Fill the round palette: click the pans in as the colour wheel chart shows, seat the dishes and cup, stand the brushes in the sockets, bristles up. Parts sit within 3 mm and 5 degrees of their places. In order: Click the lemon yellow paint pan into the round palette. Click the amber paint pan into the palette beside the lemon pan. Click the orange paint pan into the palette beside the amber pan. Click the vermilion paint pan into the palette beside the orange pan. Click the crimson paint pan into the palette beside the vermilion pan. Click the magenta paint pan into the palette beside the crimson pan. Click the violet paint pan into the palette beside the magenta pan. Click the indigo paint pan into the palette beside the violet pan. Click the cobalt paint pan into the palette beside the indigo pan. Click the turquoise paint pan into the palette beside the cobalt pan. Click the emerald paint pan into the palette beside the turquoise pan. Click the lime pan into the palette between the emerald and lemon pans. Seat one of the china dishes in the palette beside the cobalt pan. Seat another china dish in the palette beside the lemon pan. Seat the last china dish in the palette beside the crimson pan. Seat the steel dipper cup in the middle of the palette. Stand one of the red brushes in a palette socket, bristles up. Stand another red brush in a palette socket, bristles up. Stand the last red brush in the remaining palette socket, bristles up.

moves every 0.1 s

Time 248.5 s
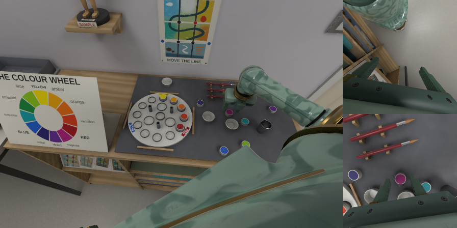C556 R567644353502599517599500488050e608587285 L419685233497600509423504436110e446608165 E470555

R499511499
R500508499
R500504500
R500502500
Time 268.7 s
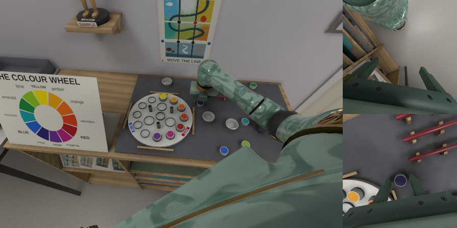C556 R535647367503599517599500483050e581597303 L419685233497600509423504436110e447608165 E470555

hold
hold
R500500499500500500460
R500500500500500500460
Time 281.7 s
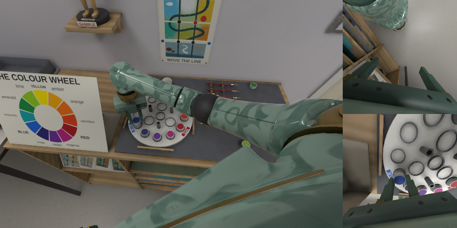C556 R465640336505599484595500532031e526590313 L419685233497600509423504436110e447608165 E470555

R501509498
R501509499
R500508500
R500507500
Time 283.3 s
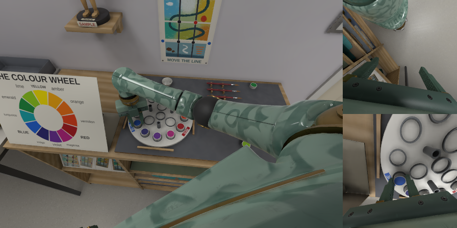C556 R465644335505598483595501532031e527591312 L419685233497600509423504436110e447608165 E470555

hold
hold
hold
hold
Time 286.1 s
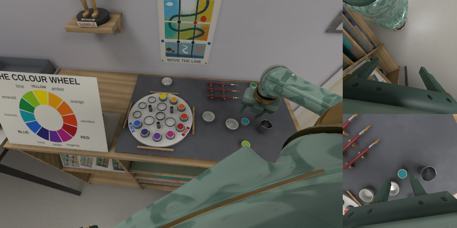C556 R581635341507599515589501454050e620573276 L419685233497600509423504436110e446608165 E470555

R508520499
R500514499
R499508499
R500504499
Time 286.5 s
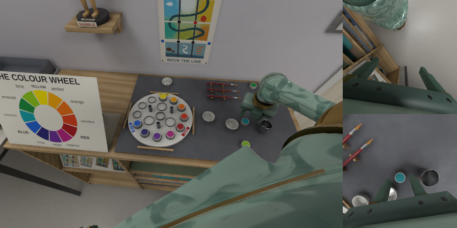C556 R582641341508599515588500453050e619576273 L419685233497600509423504436110e447608165 E470555

hold
hold
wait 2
R499506500
R498513501
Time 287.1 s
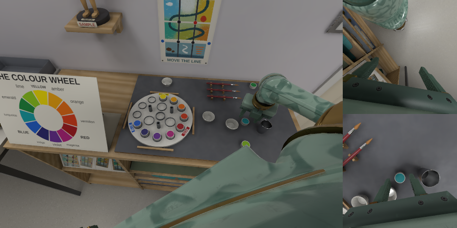C556 R582642341508599515588500453050e619577273 L419685233497600509423504436110e447608165 E470555

R499514501
R500511500
R499507499
R500505499
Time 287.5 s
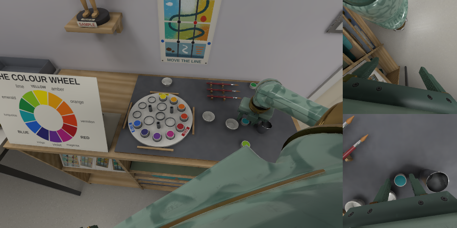C556 R582647341508599515588500453050e617579274 L419685233497600509423503436110e446608165 E470555

hold
hold
hold
R500499500500500500460
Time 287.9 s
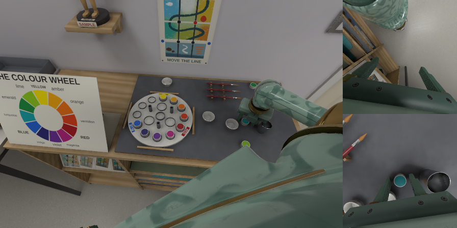C556 R582648341508599515588500453050e617580273 L419685233497600509423503436110e447608165 E470555

R500500500500500500460
R500500500500500500460
Re498503499
hold
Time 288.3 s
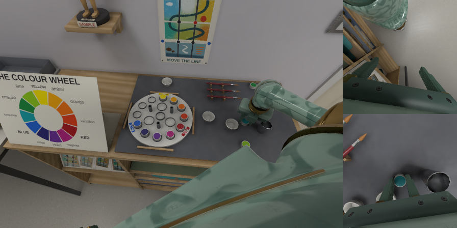C556 R582648341508599515588500453031e617580273 L419685233497600509423503436110e447608165 E470555

hold
R498488500500499500500
R495476501500497500500
R482471501500495500500
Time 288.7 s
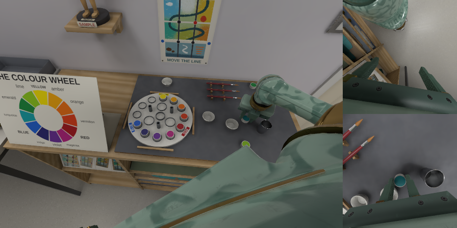C556 R580641341507598516590500456031e618577274 L419685233497600509423503436110e446608165 E470555

R467471503499493500500
R456475504499491500500e495490536
R452481504500491500500e488495539
R450485504500491501500e482502538
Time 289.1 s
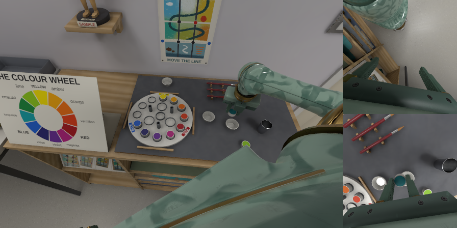C556 R561631343506598516595499467031e616573289 L419685233497600509423503436110e447608165 E470555

R449488504500491501500e475512534
R449491504500491501500e467522529
R448492505500491501500e462526525
R447493505500491501500e457525524
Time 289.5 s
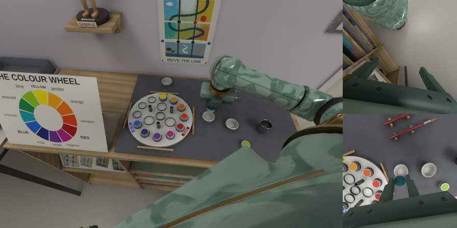C556 R538627345504599516598500480031e603581302 L419685233497600509423503436110e447608165 E470555

R447495504500491501500e455522522
R447496504500491501500e454519520
R449497504501492500500e454515517
R448498503501492500500e452512515
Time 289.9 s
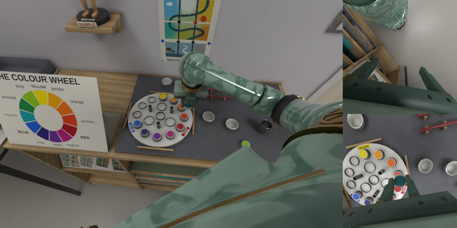C556 R515626346502599517600499493031e582589311 L419685233497600509423503436110e447608165 E470555

R448499503500491501500e452510511
R449500504500491501500e453509508
R449501504501491501500e452507505
R448503503501492501500e452504502
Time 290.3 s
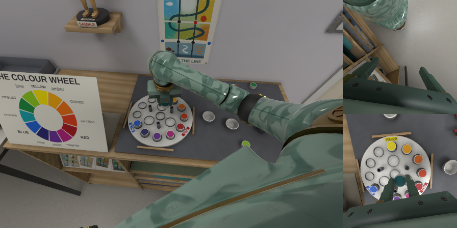C556 R492627348499599517600499507031e560593316 L419685233497600509423503436110e447608165 E470555

R449504503500492501500e453501500
R449506503500491501500
R450510503501491501500
R456516503501492501500
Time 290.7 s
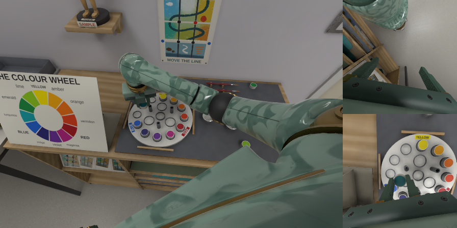C556 R470630350498599516598499520031e539592316 L419685233497600509423503436110e447608165 E470555

R465522502501493501500
R481522501
R495518500500499502500
R501513500
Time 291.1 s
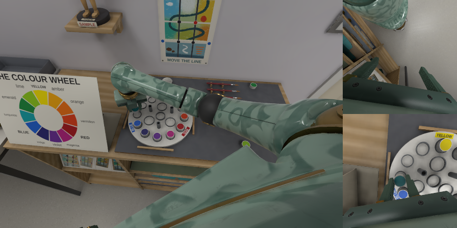C556 R462639350496599516597500525031e531591314 L419685233497600509423503436110e447608165 E470555

R502508500
R501504500
hold
hold
hold
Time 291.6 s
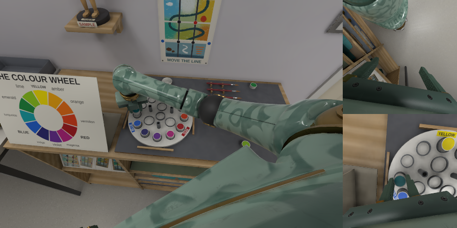C556 R462640351496599516597500525031e531591313 L419685233497600509423503436110e447608165 E470555

hold
R500505499
R500510499
R500510499
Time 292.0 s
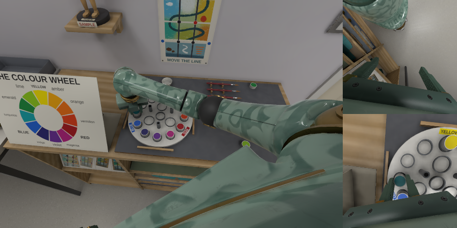C556 R462643350496599516597500525031e531592313 L419685233497600509423503436110e447608165 E470555

R500508499
R500507500
R500507500
R501510500
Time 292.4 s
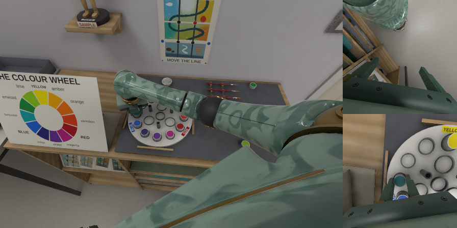C556 R462645351495598517597500525031e531592313 L419685233497600509423504436110e446608165 E470555

R501512500
hold
hold
R501504500
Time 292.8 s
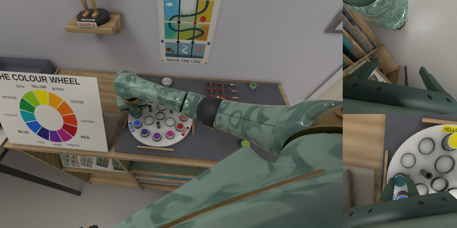C556 R462645351495598517597500525031e531592313 L419685233497600509423504436110e446608165 E470555

R501498500
R501497500
hold
hold
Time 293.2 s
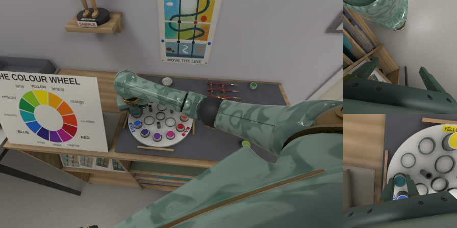C556 R462645350495599516597500525031e531592312 L419685233497600509423504436110e447608165 E470555

hold
R500497500500500500511
hold
R501497500
hold
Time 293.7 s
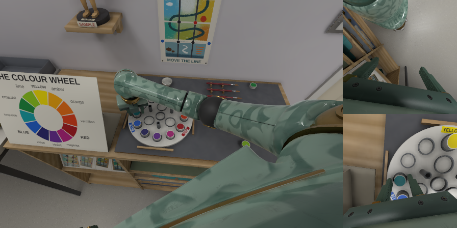C556 R462644350495599516597500525042e531592313 L419685233497600509423504436110e447608165 E470555

R500500500
hold
hold
hold
R502488500501500500500
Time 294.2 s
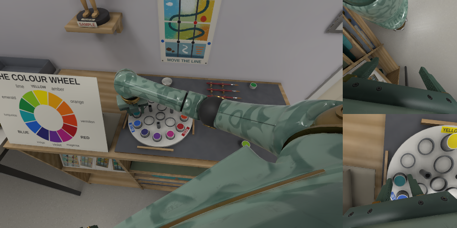C556 R462644350495599516597500525042e531592313 L419685233497600509423504436110e447608165 E470555

R507475502
R522472507502502500500
R537474512502503500500
R547479515502503500500
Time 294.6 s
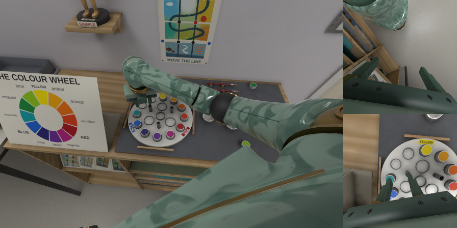C556 R474632354495598520598500522042e540592316 L419685233497600509423504436110e447608165 E470555

R550484516503502500509e543502504
R551488517503502500500e543500501
R551491517503503500500
R552493516503503500500
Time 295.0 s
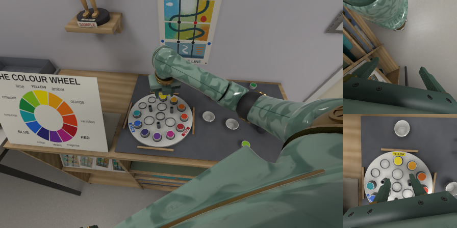C556 R496627361495597525598500519051e560592317 L419685233497600509423504436110e447608165 E470555

R553495516502503500500
R552495517502503500500
R552495517503503500500e541491492
R551497516503502500500
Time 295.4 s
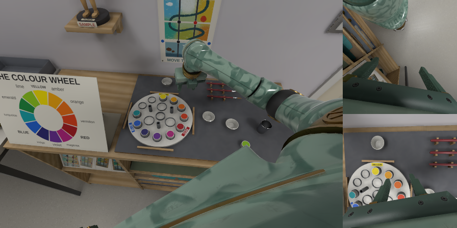C556 R519624369495595529599500514051e579587315 L419685233497600509423504436110e446608165 E470555

R551498516503502500500
R552498517503503500500
R551498517503503500500e533484487
R552499517503503500500e531483486
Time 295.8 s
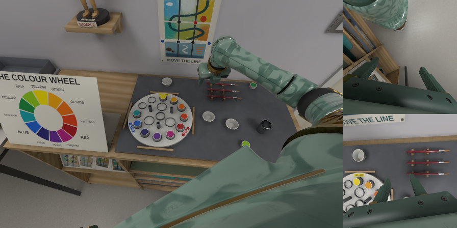C556 R542624376496594534599500511051e596581310 L419685233497600509423504436110e446608165 E470555

R552500516503503500500e529482487
R553500517503503500500e527481487
R552501517503503500500e523482487
R551502516504503500500e519484488
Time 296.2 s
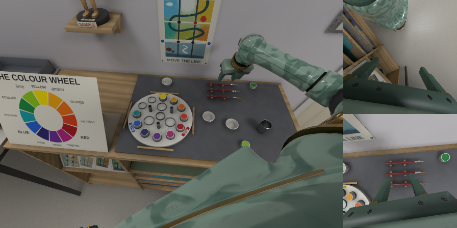C556 R566624384497592538600500506051e608572304 L419685233497600509423504436110e446608165 E470555

R552503516504503500500e516487489
R552504516503503500500e512491491
R552505516503503499500e507495494
R551507516504502499500e504499494
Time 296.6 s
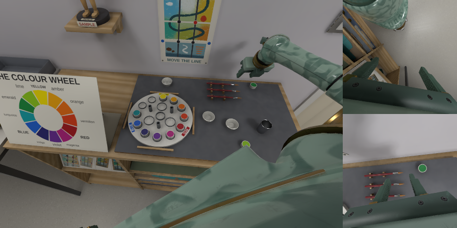C556 R589626391499590543600500503051e613568300 L419685233497600509423504436110e446608165 E470555

R549510515504502500500e500504497
R545517514503503500500
R537523512503503499500
R520524507
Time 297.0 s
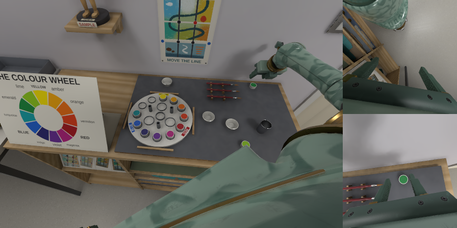C556 R607634397500588547600500499051e611571300 L419685233497600509423503436110e446608165 E470555

R505520501
R499514499
R498508500
R499504500
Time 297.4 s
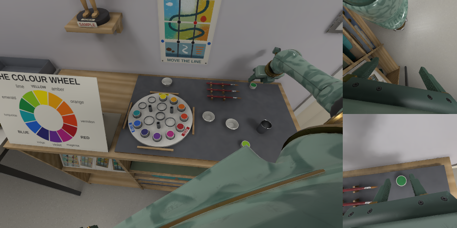C556 R607639397501588547600500499051e609575300 L419685233497600509423503436110e446608165 E470555

hold
hold
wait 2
R500506500500500501500
R500512501
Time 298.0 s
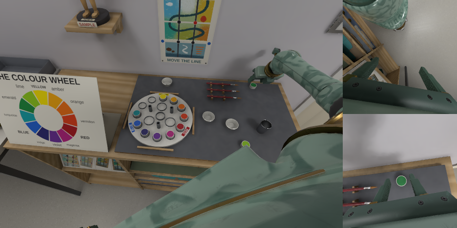C556 R607641397500588547600500499051e608576301 L419685233497600509423504436110e446608165 E470555

R500512501
R500509500
R500507499
R500505499
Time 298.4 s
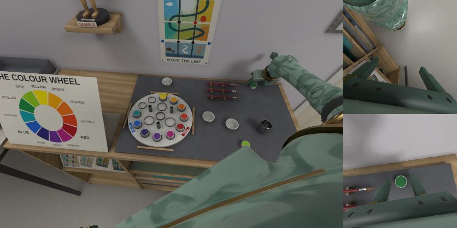C556 R607645397500588547600500499051e605578301 L419685233497600509423503436110e447608165 E470555

R500502500
hold
hold
R500500500500500500460
R500500500500500500460
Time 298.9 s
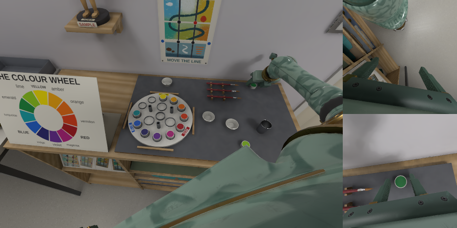C556 R607646397500588547600500499051e605579301 L419685233497600509423503436110e446608165 E470555

R500499500500500500460
R500499500500500500490
R500499500500500500490
R500500500500500500490
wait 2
R500499499
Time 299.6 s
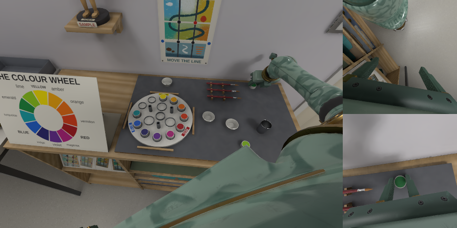C556 R608646398500588547600500499030e605579302 L419685233497600509423503436110e446608165 E470555

hold
hold
hold
R497488499
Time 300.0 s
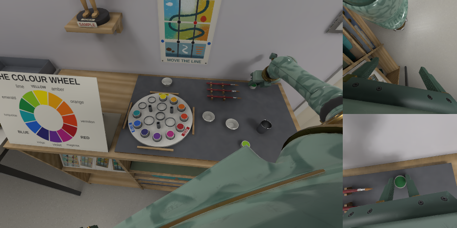C556 R607646397500588547600500499030e605579301 L419685233497600509423503436110e446608165 E470555

R491477498
R475475493500499500500
R459478490500498501500e509494493
R450483488499498501500e503500496
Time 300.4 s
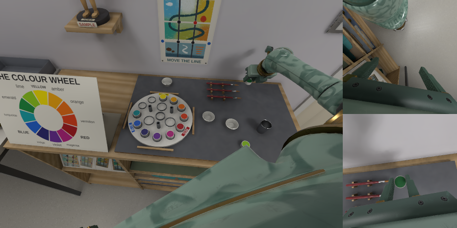C556 R594635394499588548600501500030e610574299 L419685233497600509423503436110e446608165 E470555

R448488488499498500500e498503500
R447491488500498500500e494506502
R447492488500498501500e491509504
R447493487500497501500e487513506
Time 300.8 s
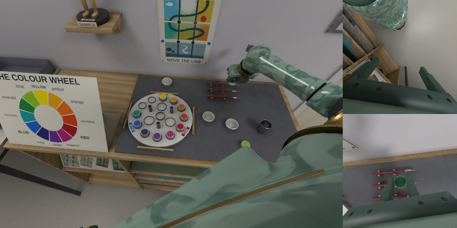C556 R571631389498588547600501503030e608577299 L419685233497600509423503436110e446608165 E470555

R447494488500497500500
R447495488
R447496488500498500500
R447496487e472520509
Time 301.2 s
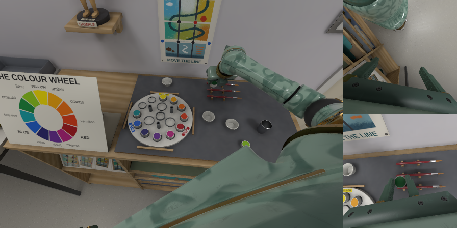C556 R547630383497588547600500507030e599584303 L419685233497600509423503436110e447608165 E470555

R446497487500498501500e468521508
R447498488500498501500e466519508
R448498488500498500500e464517508
R447498487500498500500e461516508
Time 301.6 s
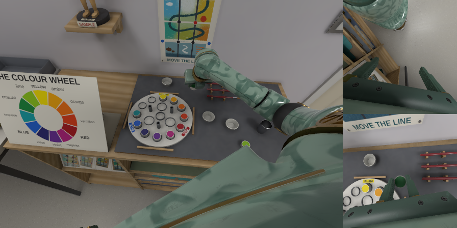C556 R523629378495588547600500509030e584592307 L419685233497600509423503436110e447608165 E470555

R447499487500498500500e460514507
R448500488500498500500e459511505
R447500487500498501500e457509503
R447500487500498501500e457507502
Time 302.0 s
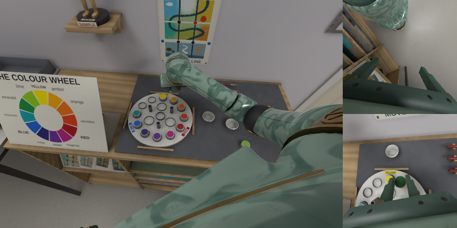C556 R500629372494588547599501512030e565598309 L419685233497600509423503436110e447608165 E470555

R448501487500498500500e457505502
R447502487500498500500e456502501
R448503487500498501500e458499499
R450506487500497501500
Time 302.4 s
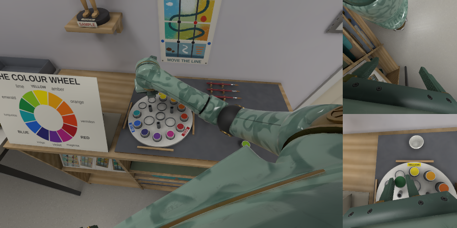C556 R476631367492588546599501515030e546598310 L419685233497600509423503436110e447608165 E470555

R455511488
R473515493
R492517498
R500514499
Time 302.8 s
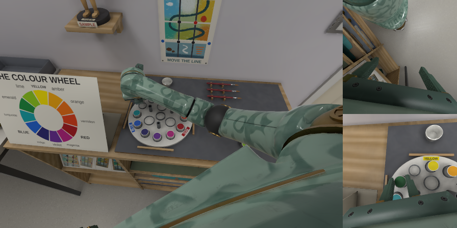C556 R466637364492588546599501516030e536597309 L419685233497600509423503436110e447608165 E470555

R502508500
R501504500
hold
hold
hold
